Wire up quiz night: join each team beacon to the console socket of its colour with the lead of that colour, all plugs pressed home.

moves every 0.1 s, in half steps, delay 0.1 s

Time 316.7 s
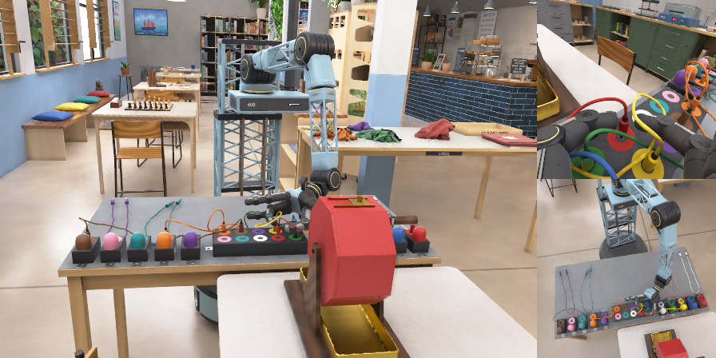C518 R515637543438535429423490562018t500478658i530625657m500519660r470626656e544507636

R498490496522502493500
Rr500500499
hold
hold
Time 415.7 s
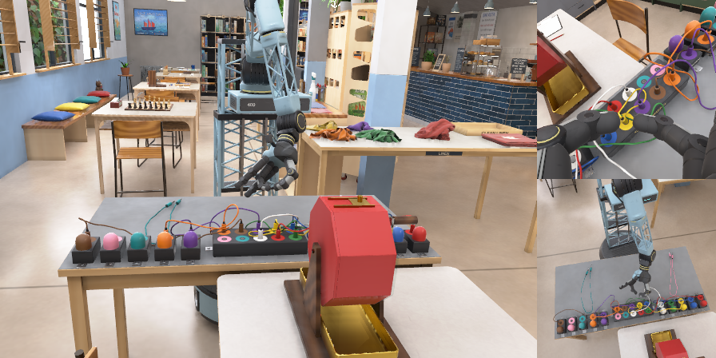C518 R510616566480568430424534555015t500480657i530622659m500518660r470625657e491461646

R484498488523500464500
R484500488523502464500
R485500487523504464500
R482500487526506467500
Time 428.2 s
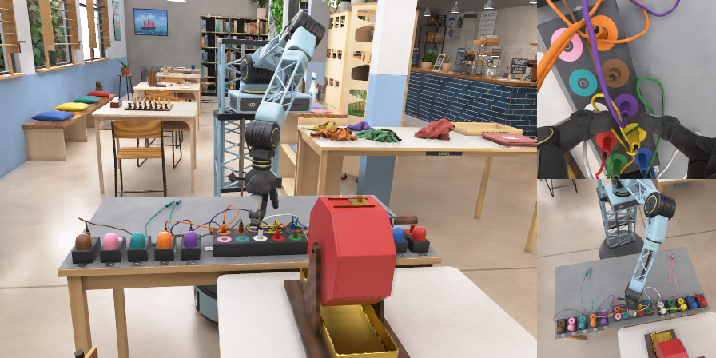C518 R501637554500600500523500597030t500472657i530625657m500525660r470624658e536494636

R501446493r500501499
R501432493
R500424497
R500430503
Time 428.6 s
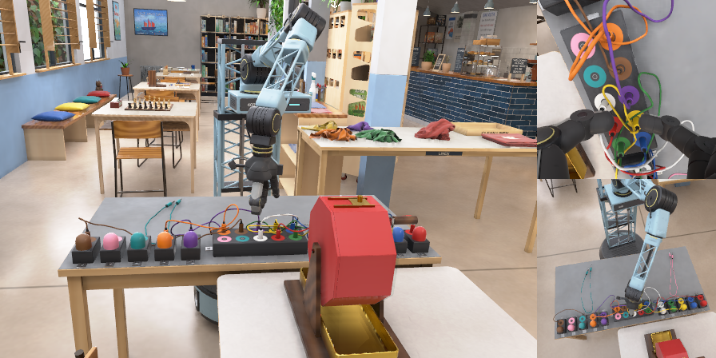C518 R501624553500600500523500597030t500473657i530625657m500525660r470623658e537486639

R499440504
R499458504
hold
R500496500
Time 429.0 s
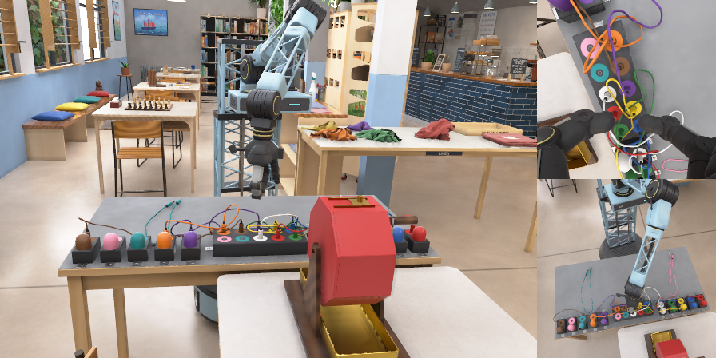C518 R501615553500600500523500597030t500473657i530625657m500525660r470623658e537480642

hold
hold
R477504517502490504500t500498500m500502500
R454510535505480507500t500494500m500505500
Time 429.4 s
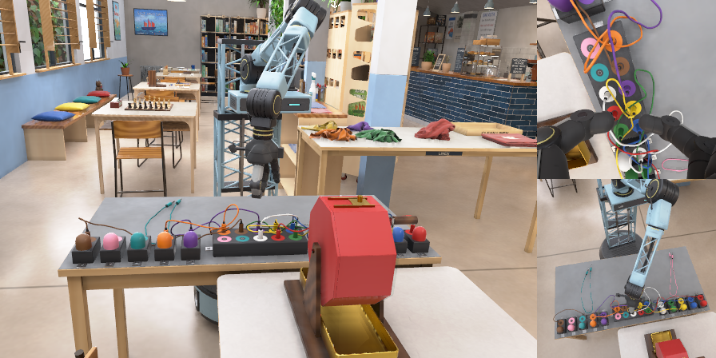C518 R500615554499600500520500598030t500472657i530625657m500526660r470623658e537480642

R433514550506472511500t500491500m500508500
R425516557508466512500t500489505m500510504
R420518563509464511500t500489511m500511510
R417518563511462509500t500488515m500511514
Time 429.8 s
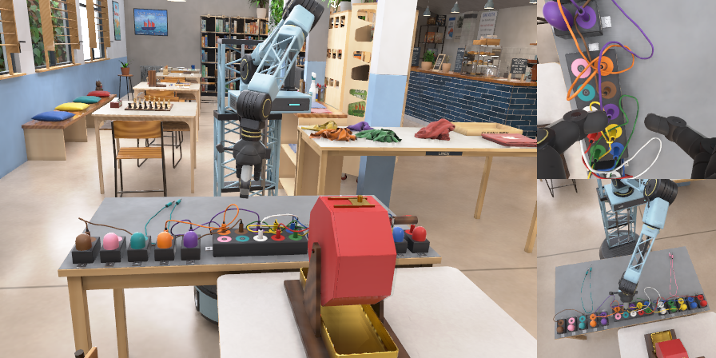C518 R486619566491600504498496600053t500461662i530625657m500537665r470623658e533477643

R414518563510462506500t500489513m500511513
R418518561510464503500m500506508
R432514552509472502500
R446510541507478501500t500499501
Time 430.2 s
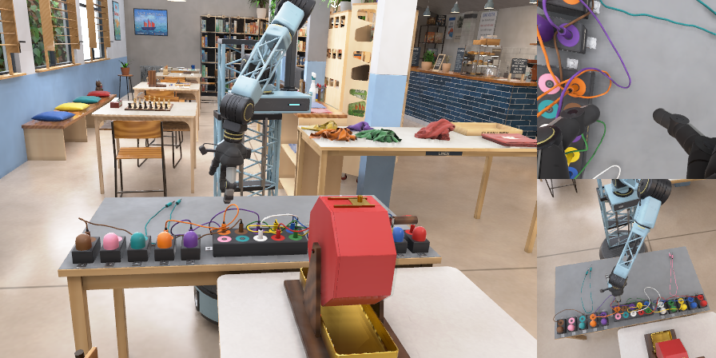C518 R471622577487599508476490596074t500450675i530625657m500548678r470623658e527474642

R454508535507480498500
R449512538508478497500
R433514548510472495500
R421516558510468495500t500501500
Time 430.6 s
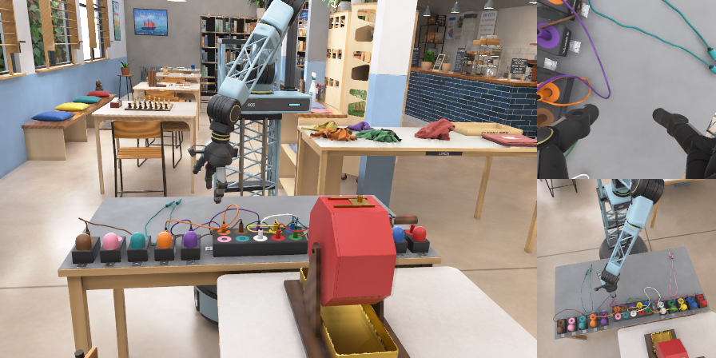C518 R459625586487599511458485589075t500450676i530625657m500547678r470623658e516472641

R418516561509466492500
R425516557509468492500
R442512543507476492500
R456510533504482495500e445492503
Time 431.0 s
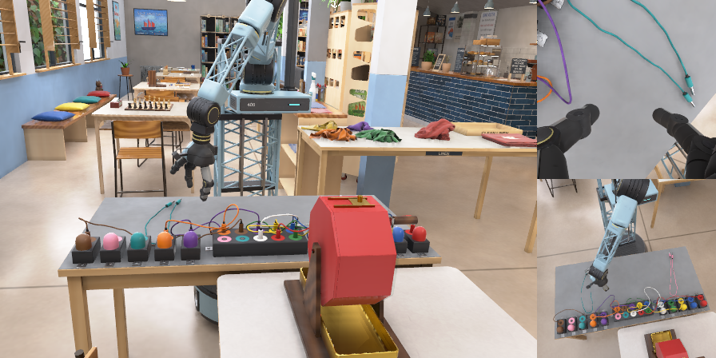C518 R444628598490599514438483577074t500450676i530625657m500547678r470623658e501469641

R450510536505480494500
R434512549507474492500
R421516558506468490500
R416518565506464490500
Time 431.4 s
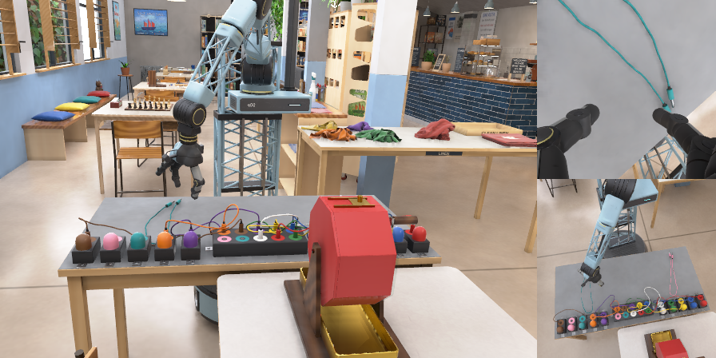C518 R434630606492598516427483566074t500450676i530625657m500547678r470623658e491468642

R411518566506464487500
R411520566506464487500
R414524566505466488500
R425530562503470490500
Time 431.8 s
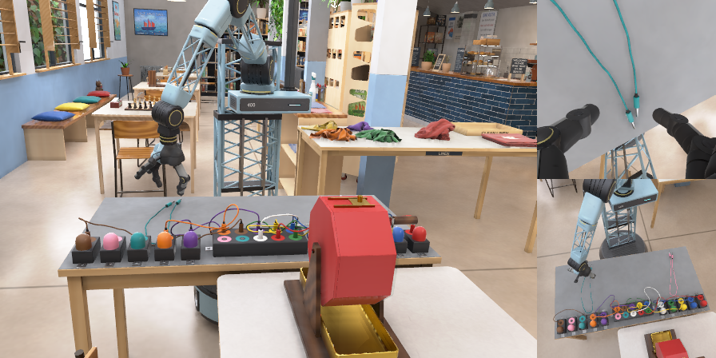C518 R414635621496598518410489542074t500450676i530625657m500547678r470623658e465469646

R450538552502480494500
R472540539503490497500
R493528520
R499510507500500500500
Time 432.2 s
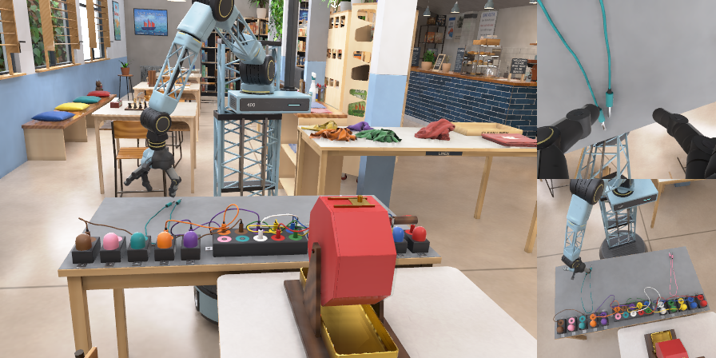C518 R407641629498598520406492532074t500450676i530625657m500547678r470623658e456472647

hold
R499500502
R501500498
R502510501500502500500
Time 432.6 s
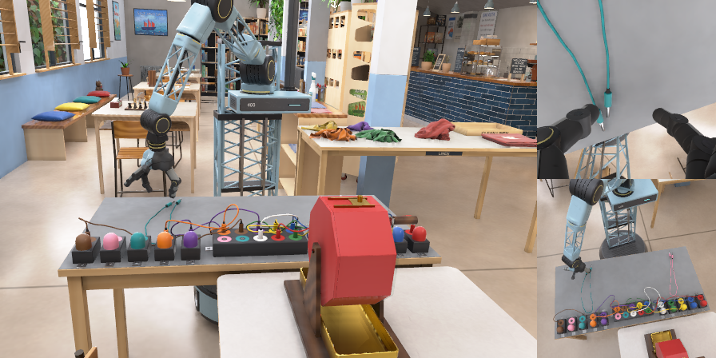C518 R407642629498598519406492532074t500450676i530625657m500547678r470623658e455473647

R502528507500504500500
R502544510500506500500
R502550507500506500500
R499538504499506502500
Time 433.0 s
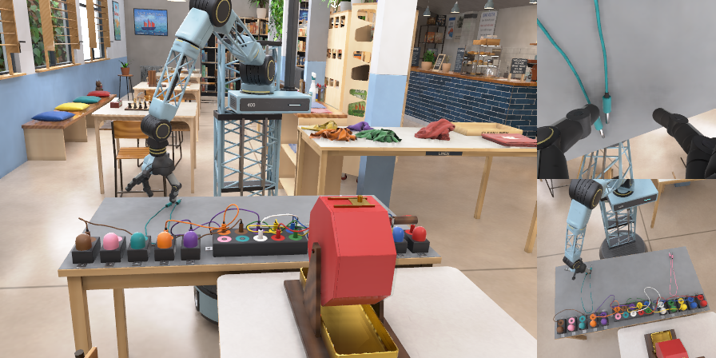C518 R407648631499598520407492535074t500450676i530625657m500547678r470623658e454476645

R497520503
R489504504
R481504507
R474502509
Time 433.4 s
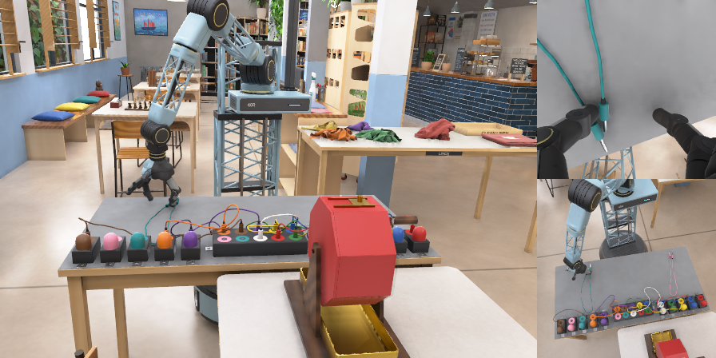C518 R406652632499598519407492537075t500449676i530625657m500547678r470623658e451480645

R471502512t500502500
R471502512
R471502512t500503500
R477502509
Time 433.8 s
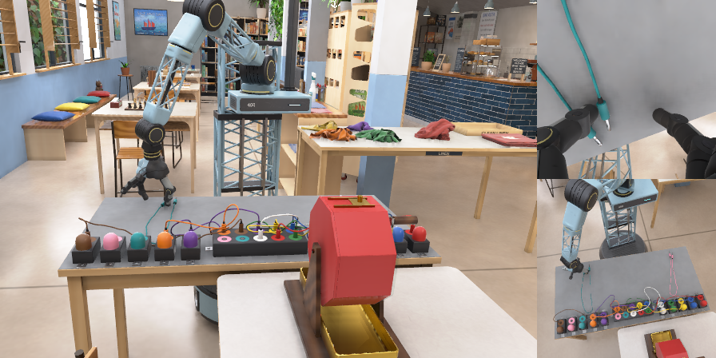C518 R400652634499598519407492537075t500449676i530625657m500547678r470623658e447481646

hold
Rt500503500
hold
Rt500503500
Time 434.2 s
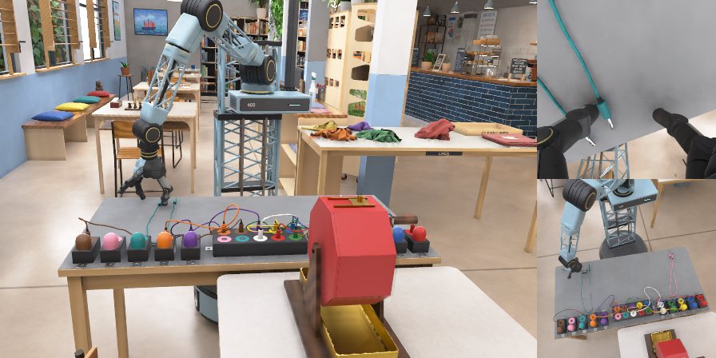C518 R399652634499598519407492537075t500450676i530625657m500547678r470623658e446481647

R500502500m500498499
R505502494500500497500t500506494m500495493
R510504488498500493500t500509489m500492488
R515512489497500492500t500510485m500491485
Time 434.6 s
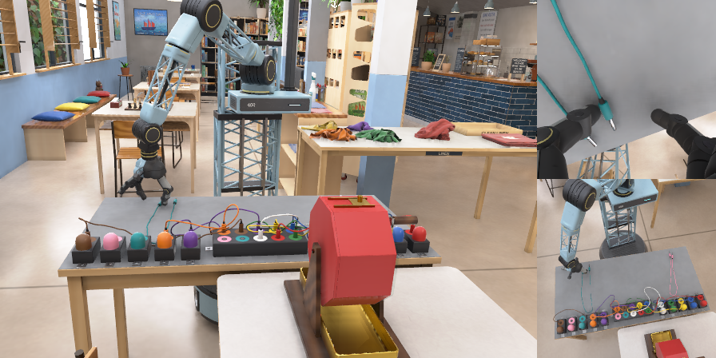C518 R400652633501598518407495537062t500456671i530625657m500541671r470623658e444481647

R516518493497500492500t500510487m500491489e472506511
R518520497t500509491m500490494e476512506
R513518498m500490498e494510498
R513514498m500490499e502510494
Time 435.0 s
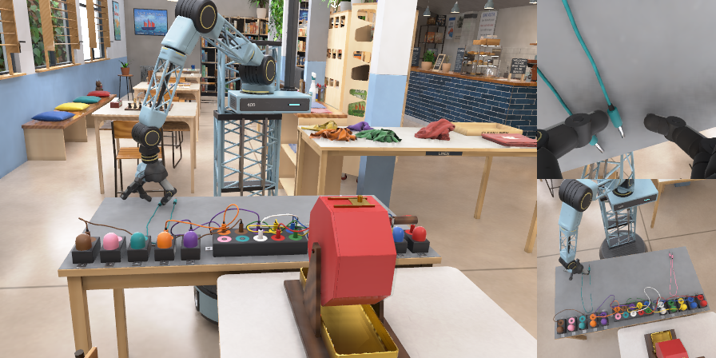C518 R403655632505598517407498537041t500467658i530625657m500531661r470623658e441483648

R510508498t500502501m500494500
R507506498t500505502m500495500
R506504500t500507501
R507502498
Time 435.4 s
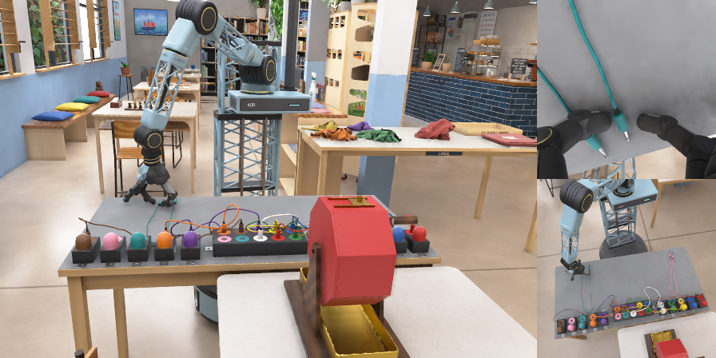C518 R404657631505598517407498537027t500472658i530625657m500522660r470623658e442484647

R507500498t500504500
Rt500499500
Rt500501499i500498502m500495498r500500499
R500500500t500504498i500494505m500491496r500497503
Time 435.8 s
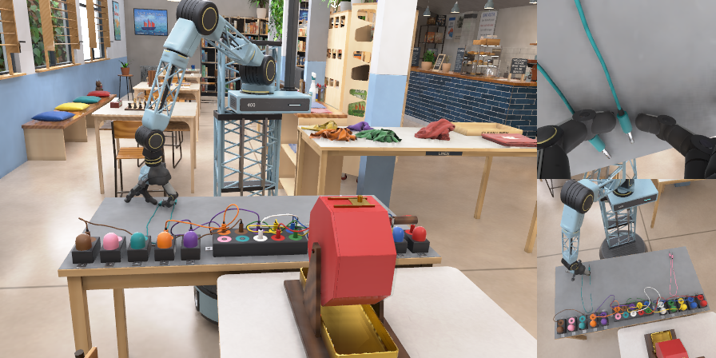C518 R405657631505598517407498537022t500474658i530624657m500520660r470623659e442484647

Rt500506497i500493506m500489494r500493506
Rt500501501i500502499m500504502r500505496
R503502497500492500500t500501502m500502504
R505504491500482500500t500503502m500499504
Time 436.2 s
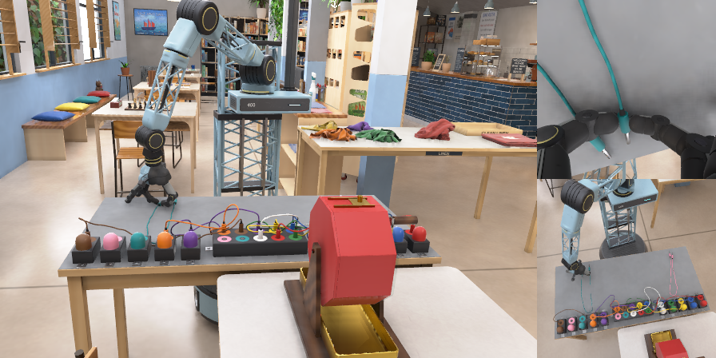C518 R405657631505599517407498537014t500478657i530623659m500515658r470620661e442484647

R505506491500474500500t500505501m500496501
R504506493500472500500t500505501m500495500
R501506498501472498500t500500501m500499499r500502498
R500508500501472498500t500501499i500497502m500496498r500500499
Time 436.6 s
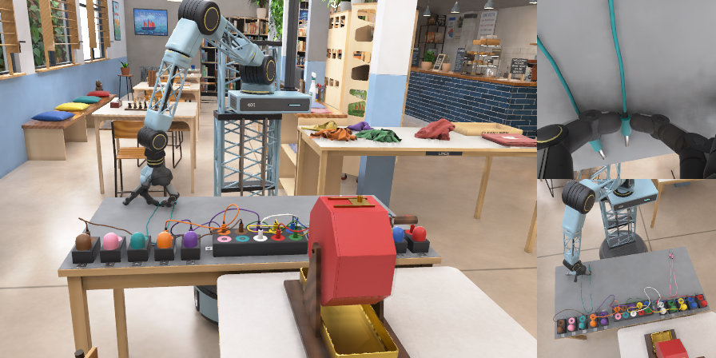C518 R406658630502599517402498520009t500482657i530625657m500514660r470623659e444484646

R500508500500478500500t500502498i500493506m500493496r500496504
R500506500500488500500i500493506r500493506
Rt500503499i500492506m500493497r500492506
Ri500492506r500492506
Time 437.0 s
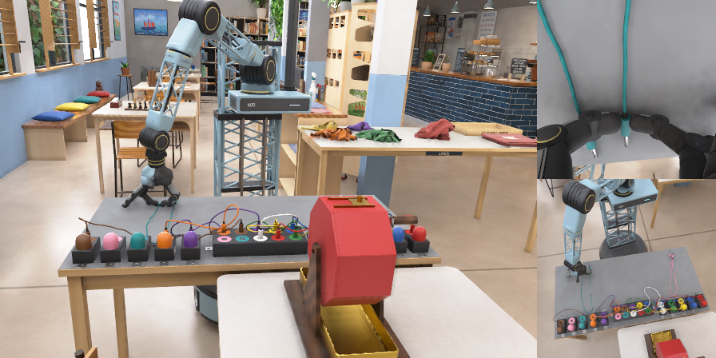C518 R406658629499599517400498508008t500482656i530623659m500513659r470617664e444484646

Rr500494504
Ri500492506r500494504
R502502501
R502496501r500494504
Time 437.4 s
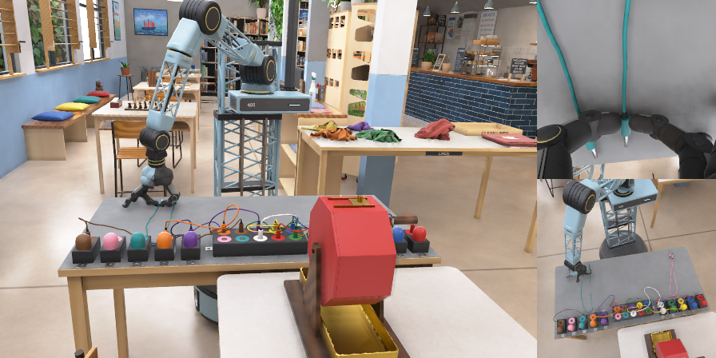C518 R406658629498599517400497508008t500482656i530621660m500513659r470610669e445484646

R502488501
R502478501t500504499i500492506
R500470500i500492505
R500464500i500492505
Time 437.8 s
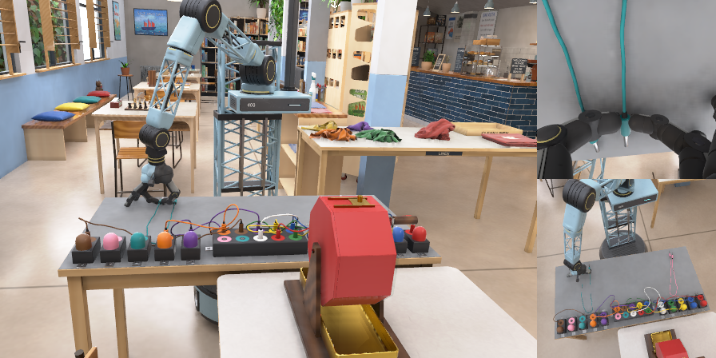C518 R406654629499599517400498508008t500482657i530612666m500513659r470604672e445481647

R500470500i500492505m500493497
Rt500504498i500492505
R500496500i500492504
Ri500492504m500494498
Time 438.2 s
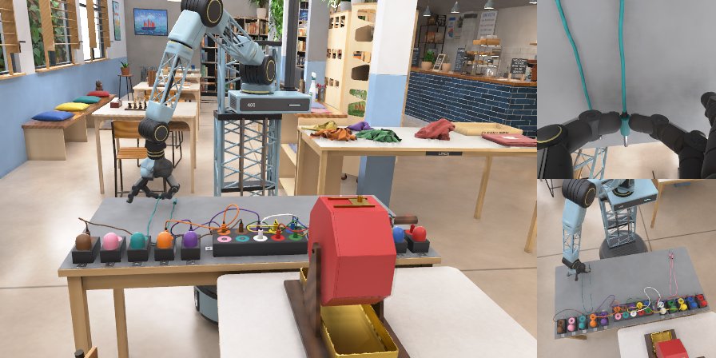C518 R406650630500598517400499508007t500482657i530603672m500513659r470604673e446478648

Rt500502499m500496499r500501499
Ri500500501m500497499r500503498
Ri500505498r500504497
R500490487496500502500m500495498r500502498
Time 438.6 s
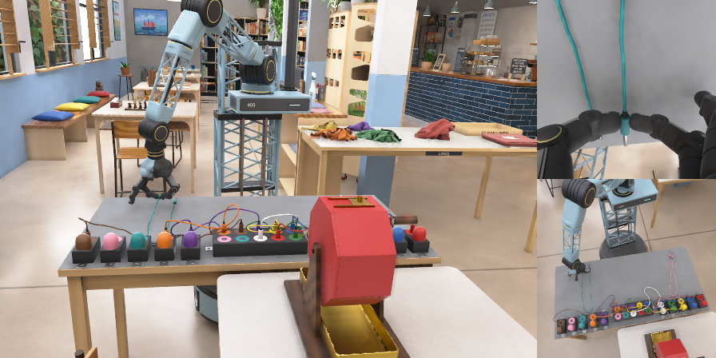C518 R406650630500598517400499508008t500482657i530601673m500513660r470606671e446478648

R504470464489500501500t500503499i500501500m500495497r500499500
R507450440480502504500i500498501m500494497r500496502
R508440423474502512500i500496502r500494503
R511444420475504520500i500496502r500494503
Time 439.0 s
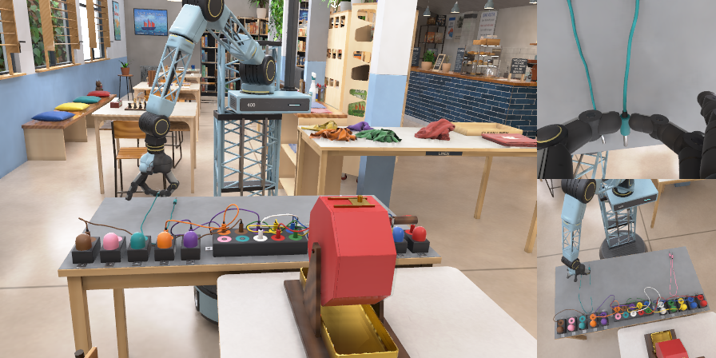C518 R406643621497600508400497509008t500482657i530601673m500513660r470604672e447473651

R513454427476504524500r500495503
R511468441482504524500t500504498i500497501m500493497r500496502
R505480460487504521500t500505498i500497501r500496502
R504484461489504519500m500491496
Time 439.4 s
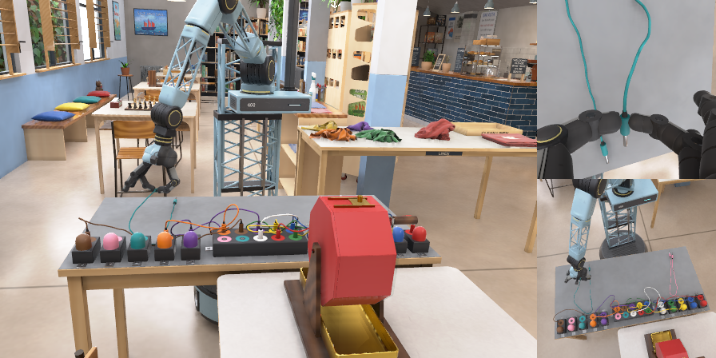C518 R408635607482598494402483513007t500482657i530597675m500512660r470598675e460466649

R506478453485506524500i500498501m500493496r500497501
R510472440478508529500m500491495
R513470432472508529500t500506497m500490495
R510474440473506525500m500489494
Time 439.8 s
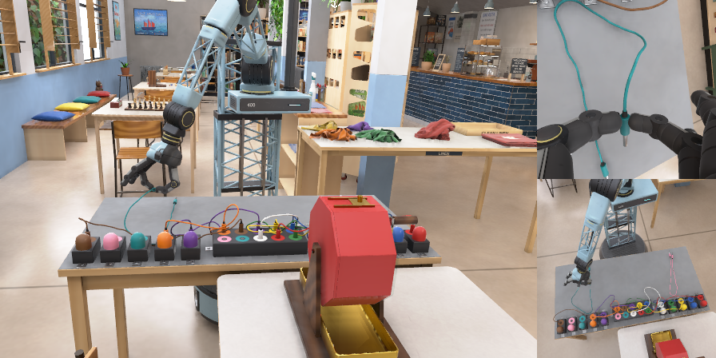C518 R409630596465592484407469520007t500482658i530595676m500512660r470595676e477467644

R505480454480506517500t500507496
R505482460481504513500t500508496m500489494
R505480454477504512500t500507497m500490495
R506478447470502511500m500489495e522506495
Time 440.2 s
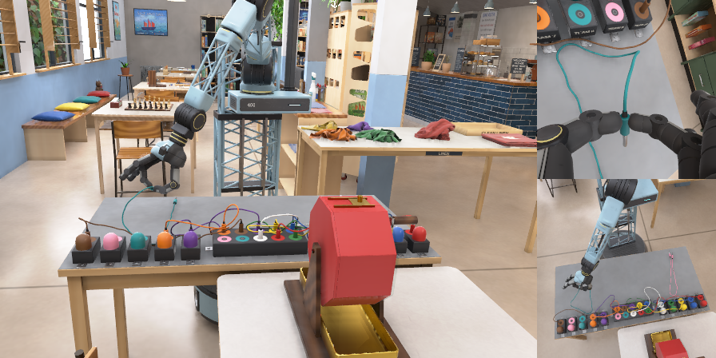C518 R410625586454585472412462529006t500482657i530595676m500512660r470595676e492469641

R507474440464502508500m500490495e504502498
R507474440462500504500m500489494e479496503
R506478447466496500500t500507496m500488493e458492506
R502482457470494498500e447492507
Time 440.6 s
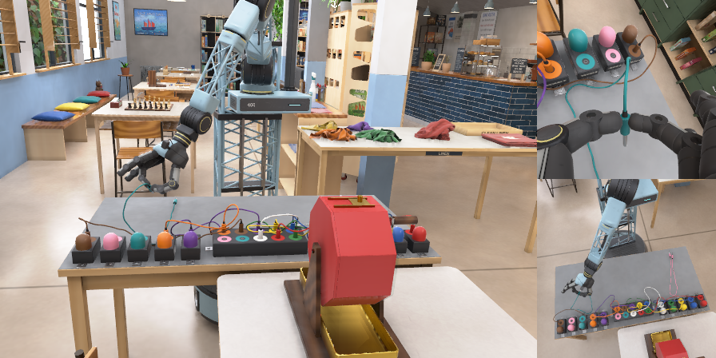C518 R411620574450573454414466539006t500483658i530595676m500512660r470595676e493470641

R503484466476494498500e445492508
R503484466474492496500e437494509
R502482457468488494500t500506497m500490495
R501480450465484491500t500507497m500489494
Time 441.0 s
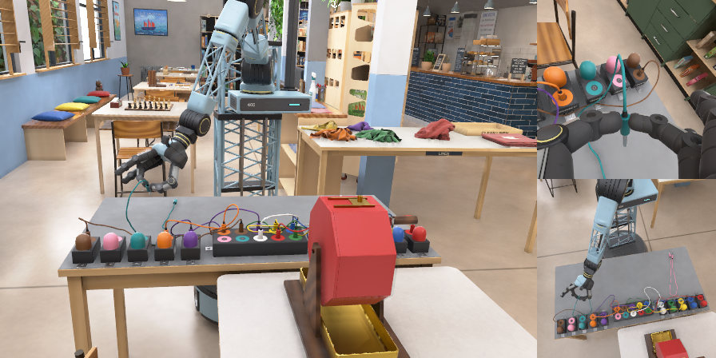C518 R411616565453564439412474540006t500483657i530595676m500512660r470595676e483468642

R502478449464482490500t500507496
R503478450467480490500
R502482457471480491500
R502486464475482492500
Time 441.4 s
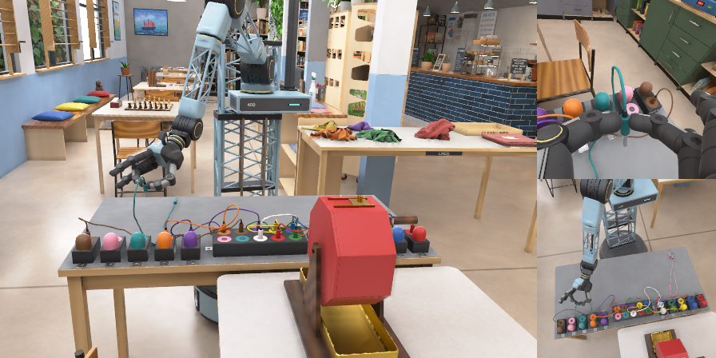C518 R412612555465550421407488534006t500483657i530595676m500512660r470595676e466470644

R502490473480484493500
R502496470478484492500
R500506460472480492500e443556493
R500530457470480492500
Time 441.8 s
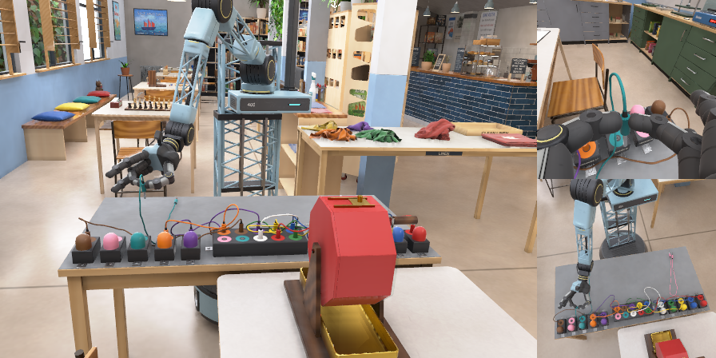C518 R412610548476539411403497525006t500483657i530595676m500512660r470595676e455475646

R501556459473482495500
R502574467477488496500
R502584476483494498500
R503580484487498500500
